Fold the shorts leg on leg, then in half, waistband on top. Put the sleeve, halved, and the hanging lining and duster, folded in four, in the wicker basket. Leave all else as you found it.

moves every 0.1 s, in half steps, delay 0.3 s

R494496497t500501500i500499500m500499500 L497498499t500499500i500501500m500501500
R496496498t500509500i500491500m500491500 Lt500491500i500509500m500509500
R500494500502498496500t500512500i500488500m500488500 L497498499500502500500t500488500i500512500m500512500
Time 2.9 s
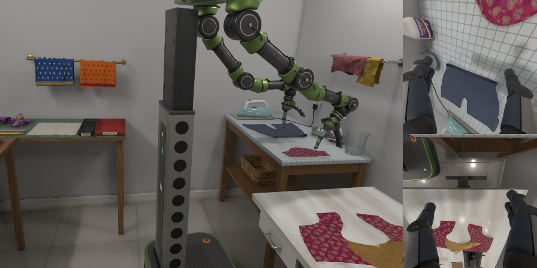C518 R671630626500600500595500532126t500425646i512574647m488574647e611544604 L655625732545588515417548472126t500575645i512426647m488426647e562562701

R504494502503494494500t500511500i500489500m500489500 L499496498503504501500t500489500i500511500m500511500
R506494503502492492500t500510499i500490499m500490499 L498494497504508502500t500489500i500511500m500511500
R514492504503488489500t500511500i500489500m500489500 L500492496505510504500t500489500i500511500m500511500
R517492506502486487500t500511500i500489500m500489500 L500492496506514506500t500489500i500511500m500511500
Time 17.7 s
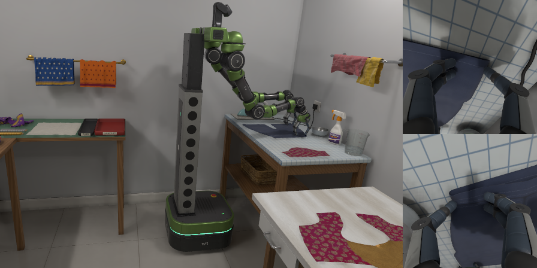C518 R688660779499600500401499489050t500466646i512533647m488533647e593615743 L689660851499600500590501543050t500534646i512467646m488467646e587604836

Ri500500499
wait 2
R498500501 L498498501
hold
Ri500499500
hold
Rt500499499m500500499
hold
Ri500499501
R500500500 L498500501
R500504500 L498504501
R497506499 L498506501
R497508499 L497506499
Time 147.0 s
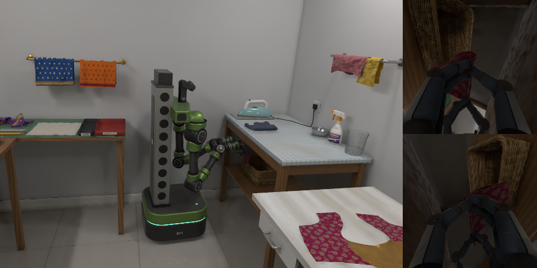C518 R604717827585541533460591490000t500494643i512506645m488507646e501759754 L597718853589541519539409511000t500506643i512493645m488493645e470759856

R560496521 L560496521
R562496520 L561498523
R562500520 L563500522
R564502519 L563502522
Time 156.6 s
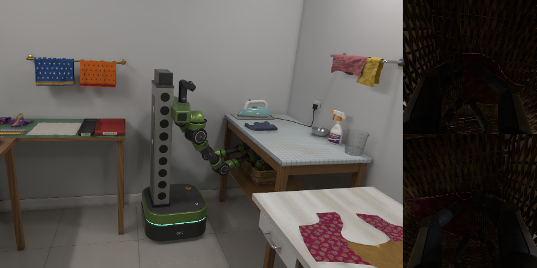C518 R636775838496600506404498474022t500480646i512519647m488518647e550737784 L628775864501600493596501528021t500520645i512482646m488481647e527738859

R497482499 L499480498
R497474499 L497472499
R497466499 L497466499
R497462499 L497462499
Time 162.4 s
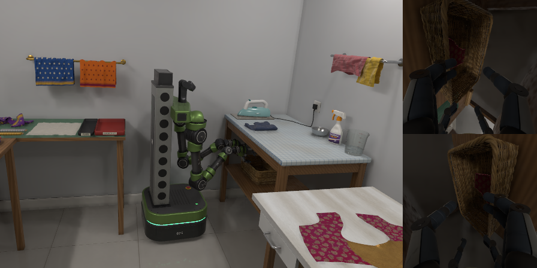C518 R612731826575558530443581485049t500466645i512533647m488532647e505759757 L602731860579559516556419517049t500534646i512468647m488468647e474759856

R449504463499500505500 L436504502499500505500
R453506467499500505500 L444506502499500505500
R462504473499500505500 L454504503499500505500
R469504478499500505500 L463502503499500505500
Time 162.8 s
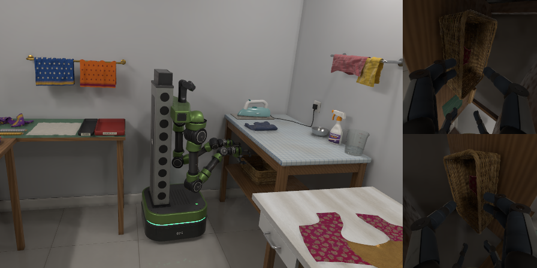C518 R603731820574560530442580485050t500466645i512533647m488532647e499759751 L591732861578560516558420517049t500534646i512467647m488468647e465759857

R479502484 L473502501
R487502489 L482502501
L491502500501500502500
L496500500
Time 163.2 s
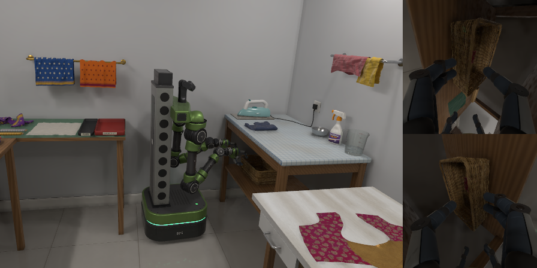C518 R596733815572563529439578484050t500466645i512533647m488532647e494759746 L583733861576563515560422518049t500534646i512467647m488468647e458758858

hold
hold
hold
hold
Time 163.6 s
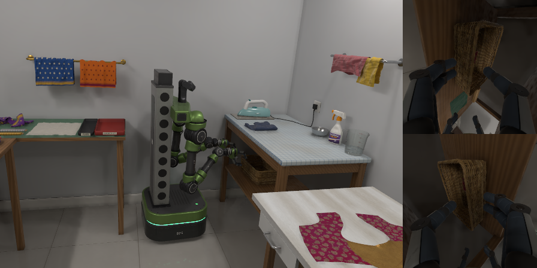C518 R595733814572563529438577484050t500466645i512533647m488532647e492759744 L581734861575564515561423518049t500534646i512467647m488468647e456758858

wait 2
B500497500
B499489500
L501498497 B499477500
B498465501
B497455501
B497447501
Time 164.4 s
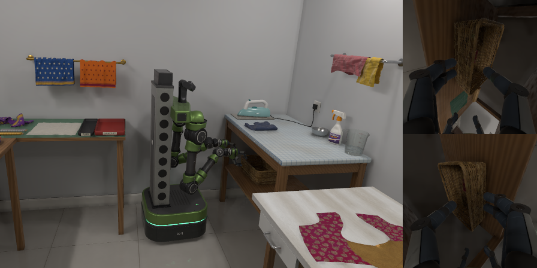C518 R596733810572563529438577484050t500466645i512533647m488532647e493759740 L582734857576564515561423518049t500534646i512467647m488468647e457758854

B497440501
B497436501
B496435501
B496435501
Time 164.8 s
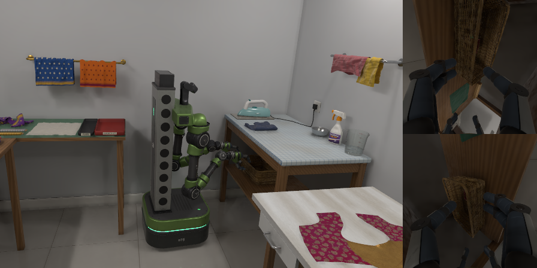C518 R601733788572563529438577484050t500466645i512533647m488532647e498759718 L587733835576564515561423518049t500534646i512467647m488468647e462758832

R497498499 B496438501
B497443500
B497450500
B498458501
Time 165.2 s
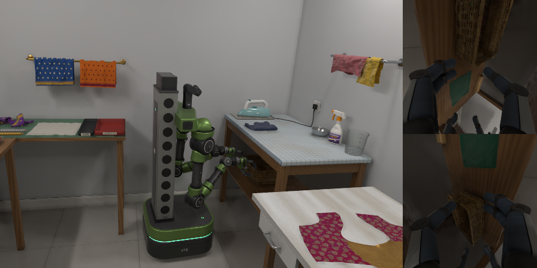C518 R607733761571563530438577484050t500466645i512533647m488532647e505759691 L593733808575564516561423518049t500534646i512467647m488468647e468758805

B498469501
B499480500
B499491500
B497494500
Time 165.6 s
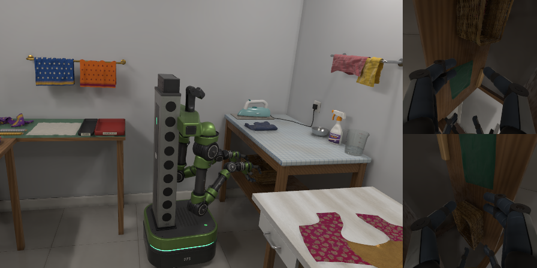C518 R612733743571563530438577484050t500466645i512533647m488532647e509759673 L597733790575564516561423518049t500534646i512467647m488468647e473758787

B493487500
B488475501
B483464501
R500498496500500500500 B479456501
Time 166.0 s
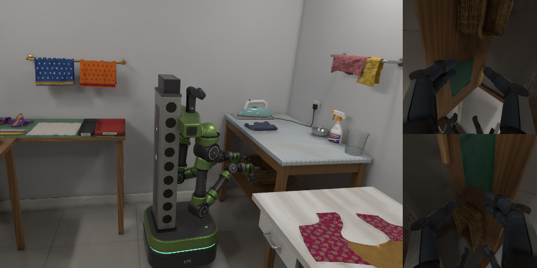C518 R611733739571564529439577483050t500466645i512533647m488532647e509759668 L597734786575564515561423519049t500534646i512467647m488468647e473758782

R499498498 B476450501
B474445501
B473442501
B472440501
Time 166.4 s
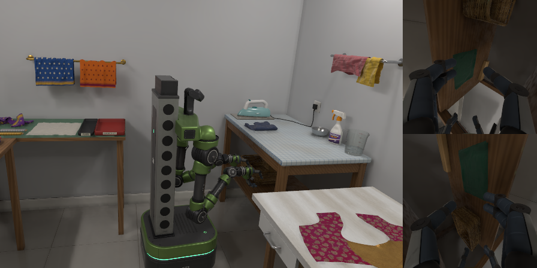C518 R608733719571564529439577483050t500466645i512533647m488532647e507759649 L594733767575564516561423518049t500534646i512467647m488468647e469758762

B472441502
B473443502
B475447501
B477453501
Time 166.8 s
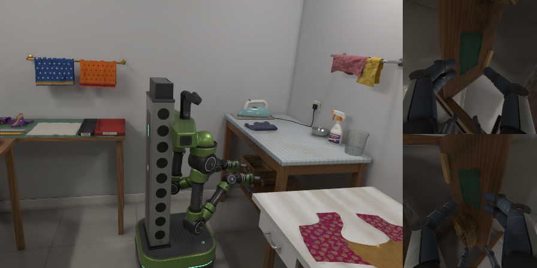C518 R604733691571564530439577483050t500466645i512533647m488532647e503759621 L590733739575564516561423519049t500534646i512467647m488468647e465758734

B481461501
B485469501
B490479500
B495489500
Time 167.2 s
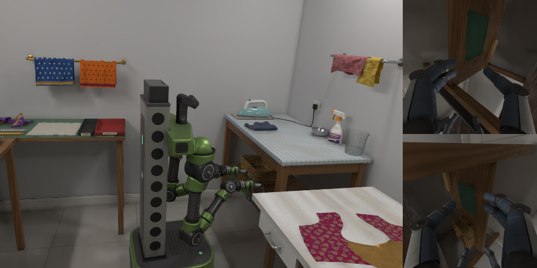C518 R601733669571563530439577483050t500466645i512533647m488532647e500759598 L586733716575564517561423519049t500534646i512467647m488468647e461758711

hold
hold
hold
hold
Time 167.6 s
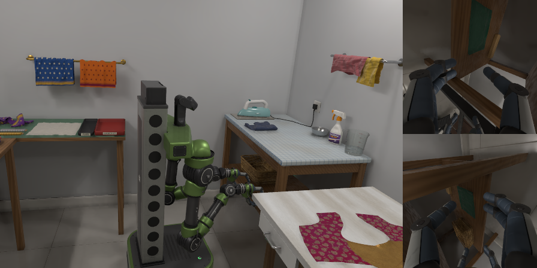C518 R600733663571563530439577482050t500466645i512533647m488532647e499759592 L585733710575564517561423519049t500534646i512467647m488468647e461758705

hold
hold
R498492501e500494500 L498492501e500494500
R500484500e500486500 L500484500e500486500
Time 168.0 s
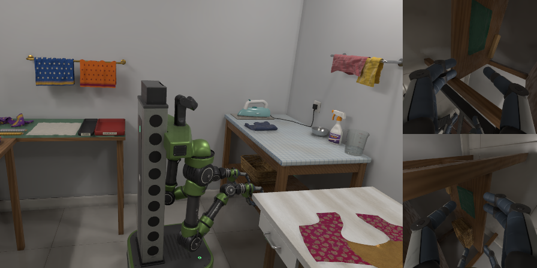C518 R600733663571564530439577482050t500466645i512533647m488532647e499759592 L585733710575564517561423519049t500534646i512467647m488468647e461758705

R500474500e500476500 L500476500e500476500
R499468498e499468498 L499468498e500468500
R497460499e499460498 L497460499e498460501
R497452499e499452498 L497452499e498452501
R497444499e500448500 L497444499e500448500
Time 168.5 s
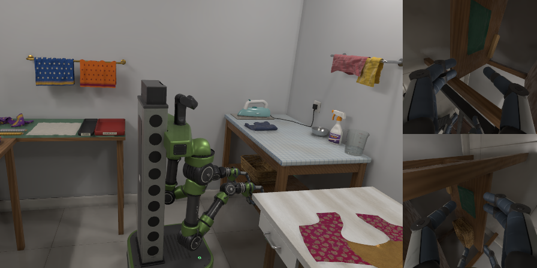C518 R600731663571564530439577482050t500466645i512533647m488532647e499757592 L585731710575564517561423519049t500534646i512467647m488468647e461756705

R500438500e504446502 L500438500e504446500
R500434500e506446506 L500434500e509446500
R500436500e505446504 L500436500e506446499
R497438499e504446502 L497438499e504446500
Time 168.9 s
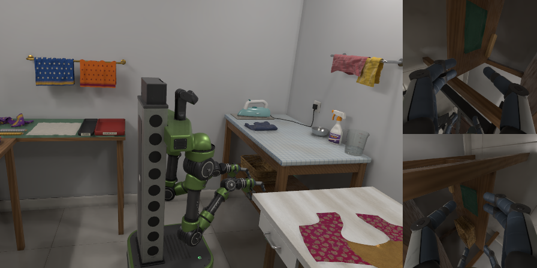C518 R600722663571564530439577482050t500466645i512533647m488532647e499747592 L585723710575564517561423519049t500534646i512467647m488468647e461747705

R497442499e501446502 L497442499e502446499
R497446499e499446498 L497446499e498446501
R500448500e499446498 L500448500e498446501
R500446500e499446498 L500446500e500446500
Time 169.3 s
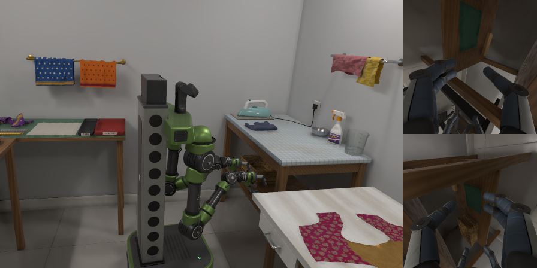C518 R600712663571564530439577482050t500466645i512533647m488532647e500738593 L585712710575564516561423519049t500534646i512467647m488468647e462738705

R500444500e500446500 L498444501e500446500
R497444499e500446500 L497444499e500446500
R497446499e499446498 L497446499e498446501
R497444499e500446500 L499444498e500446500
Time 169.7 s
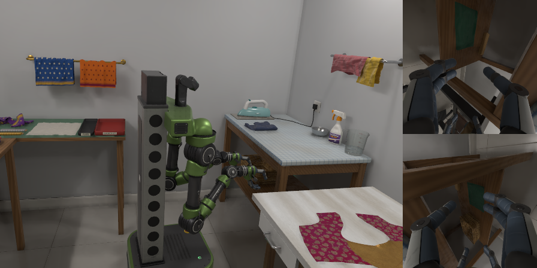C518 R600703663571564530439577482050t500466645i512533647m488532647e500729593 L585703710575564517561423519049t500534646i512467647m488468647e462729705

R499446498e499446498 L499446498e500446500
R500446500e500446500 L500446500e500446500
R500444500e500446500 L498444501e500446500
R497444499e500446500 L498444501e500446500
